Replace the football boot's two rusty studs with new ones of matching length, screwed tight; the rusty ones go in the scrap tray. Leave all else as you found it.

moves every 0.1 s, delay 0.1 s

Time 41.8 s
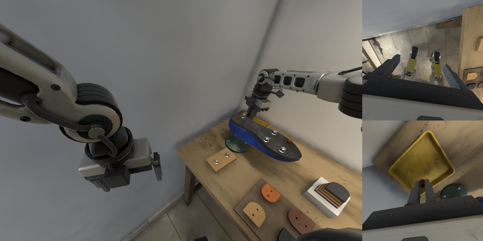C542 R590604376500600500520500402013e599529308 L474576283500600500598500522110e441463257

R500521500
R501516500
R500511500500500500514
R500505500
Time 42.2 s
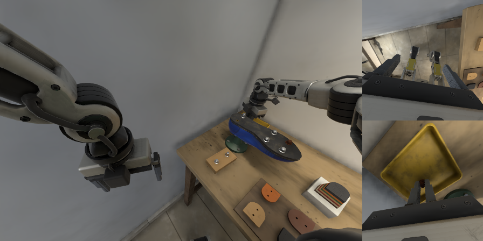C542 R590613376500600500520500402013e597533309 L474576283500600500598500522110e441463257

hold
hold
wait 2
R500490500500497500500
R500478500500495500509
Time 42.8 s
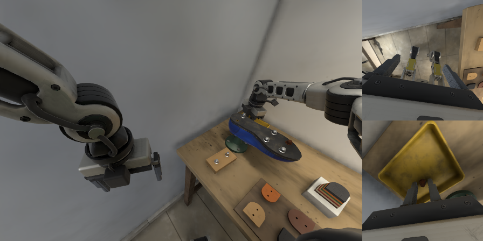C542 R590614376500600500520500402027e596534309 L474576283500600500598500522110e441463257

R499463499500492500500
R498453497500489500500e510474494
R496445495500488500500
R493443491499488500500
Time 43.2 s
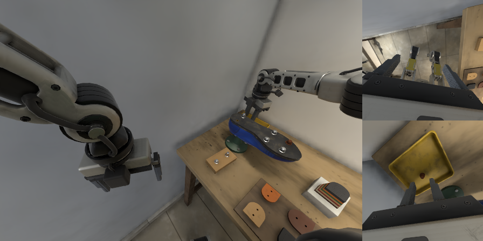C542 R590600375500600500531500405036e600526307 L474576283500600500598500522110e441463257

R488444486499488500500
R483447480500489500500
R477455472500489500500
R471464464499488500500
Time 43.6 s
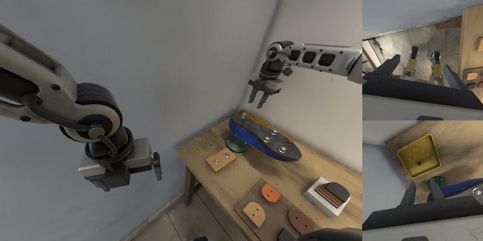C542 R585576370500600501548500412036e606516301 L474576283500600500598500522110e441463257

R467477458499488500500
R464488455499489501500e512495485
R462500454499489501500e509497488
R462510455499488500500
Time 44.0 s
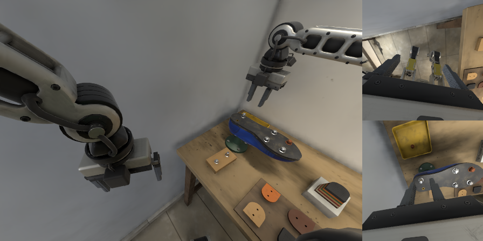C542 R572565352501600501562500422036e613512293 L474576283500600500598500522110e441463257

R465523458499488500500
R469534462499488501500
R475545469499488501500
R482552477499489501500
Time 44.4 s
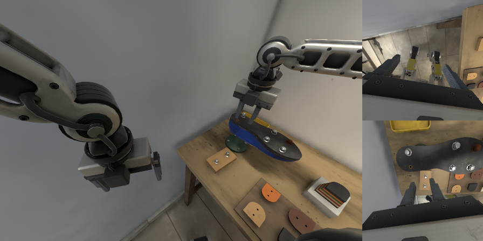C542 R557573335501600501575500434036e615514291 L474576283500600500598500522110e441463257

R488553485499489501500e495512509
R493549491500489500500e492511511
R496538496500490500500e495510508
R498527498500493501500e495508506
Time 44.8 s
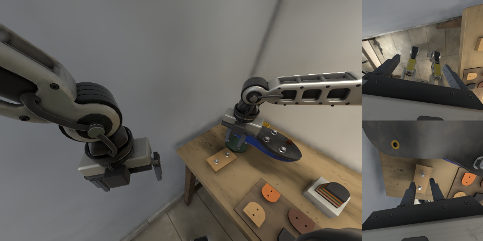C542 R552595327501600500585500448036e612519295 L474576283500600500598500522110e441463257

R500514499500496501500e498504502
Re500501500
R500499500500500500500
hold
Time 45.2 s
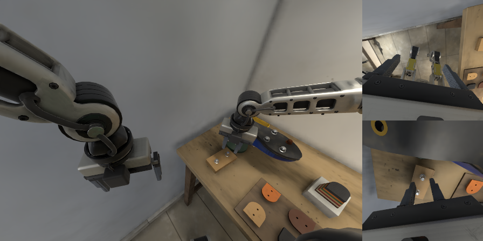C542 R551602327500600500589500454036e611521297 L474576283500600500598500522110e441463257

R500501501500500500488
R500506501500501500500
R500512500
R500517500500501500500
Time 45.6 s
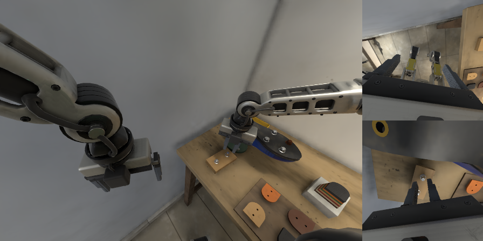C542 R551603327500600500588500453024e611522297 L474576283500600500598500522110e441463258

R500518500
R500514500
R501510499
R500505500
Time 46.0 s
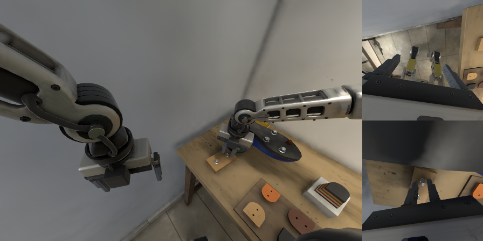C542 R551610327500600500588500452024e610524299 L474576283500600500598500522110e441463257

R500502500
hold
R500500500500500500476
hold
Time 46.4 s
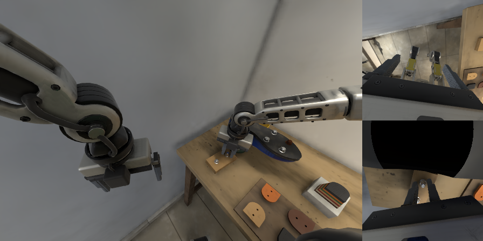C542 R551612327500600500588500452024e609525299 L474576283500600500598500522110e441463257

hold
hold
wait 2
R500490500500497500500
R500478500500494500500
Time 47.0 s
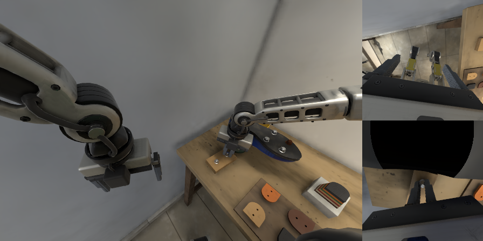C542 R551611327500600500588500453013e609525299 L474576283500600500598500522110e441463257

R501463501500491500500
R501452502500489500500
R502444505500487500500
R504442509500487499500e504482492
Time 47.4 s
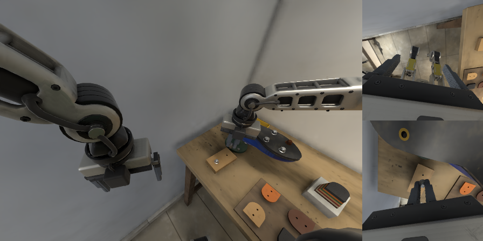C542 R551594328500600501594501466013e613521295 L474576283500600500598500522110e441463257

R507445517499487499500e500481496
R511450526499487500500e496483500
R515466535499487500500
R517483540500487500500
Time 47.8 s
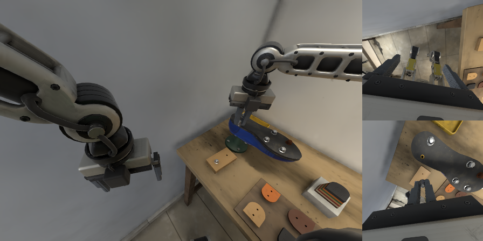C542 R555571336500600500599500485013e613513293 L474576283500600500598500522110e441463257

R514500533500489500500
R509508521501492499500
R504508509
R501504503501499500500
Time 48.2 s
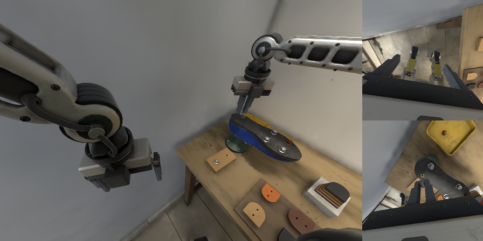C542 R560571348500600500600500499013e610513296 L474576283500600500598500522110e441463257

R500501500
hold
R500501500
R500508500
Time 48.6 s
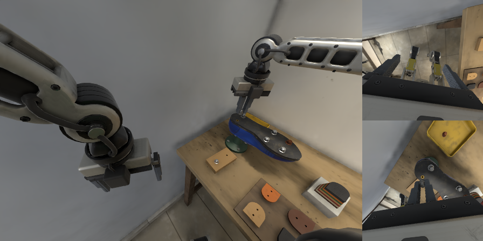C542 R560572348500600500600500500013e610513296 L474576283500600500598500522110e441463257

R500516500
R500518499
R500515499
R500511500
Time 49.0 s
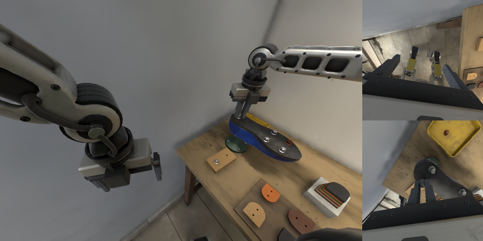C542 R560578348500600500600500499013e610515297 L474576283500600500598500522110e441463257

R499507500
R500504500
hold
R500501500
hold
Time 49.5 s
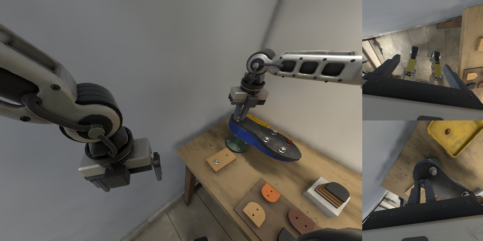C542 R560580348500600500600500499013e610516297 L474576283500600500598500522110e441463258

R500501500500504500500
R500501500500525500500
R500501500500547500500e499496500
R500501500500558500500
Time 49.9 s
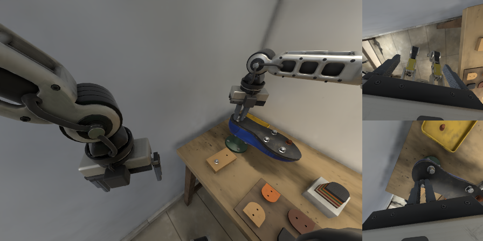C542 R560580348500600500597500475013e610516297 L474576283500600500598500522110e441463258

R500501500500561500500
R500501500500561500500
R500501500500560500500e499496500
R500501500500560500500
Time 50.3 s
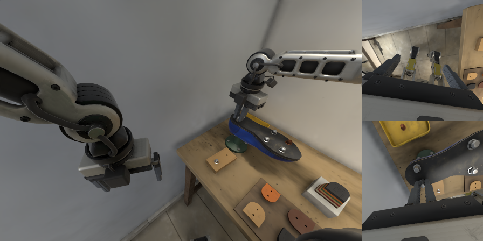C542 R560580348500600500542500409013e610515297 L474576283500600500598500522110e441463258

R500501500500561499500
R500501500500561500500
R500501499500560500500e499496500
R500501499500560500500
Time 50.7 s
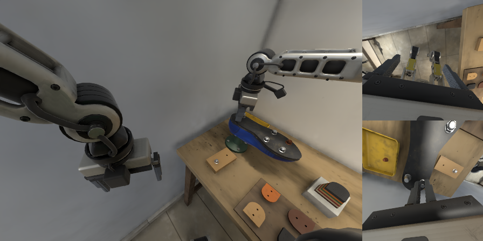C542 R560580348500600500455500411013e610514297 L474576283500600500598500522110e441463257

R500501499500560500500
R500501499500561500500
R500501499500561499500e499497500
R500501499500560499500
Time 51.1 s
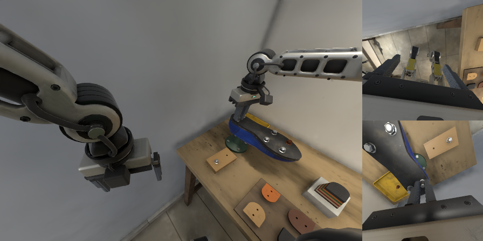C542 R560580348499600500402500479013e609513297 L474576283500600500598500522110e441463257

R500501499500560500500e498494500
R500501499500560500500
R500501499500560500500
R499501499500561500500e501503500
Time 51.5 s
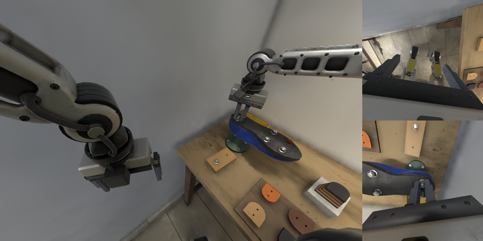C542 R560580348500600501422500563013e609511297 L474576283500600500598500522110e441463257

R499501500500561500500
R499501500500560500500
R499501500500556500500
R499501500500535500500
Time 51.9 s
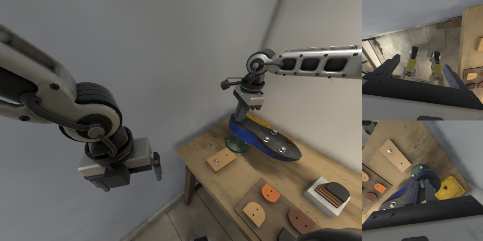C542 R560580348500600500499500600013e609511297 L474576283500600500598500522110e441463257

R499501500500513500500
hold
hold
R499501500500499500511
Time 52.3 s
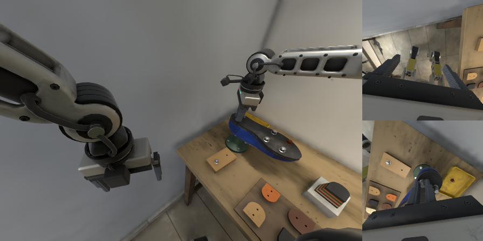C542 R560580348500600500521500598013e609511297 L474576283500600500598500522110e441463257

hold
hold
hold
R500499500500496501500
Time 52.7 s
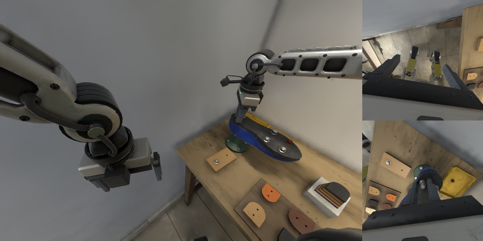C542 R560580348500600500520500598024e609511297 L474576283500600500598500522110e441463257

R500499500500475501500
R501499500500453500500
R501499500500442500500
R500500500500440500500e500500500
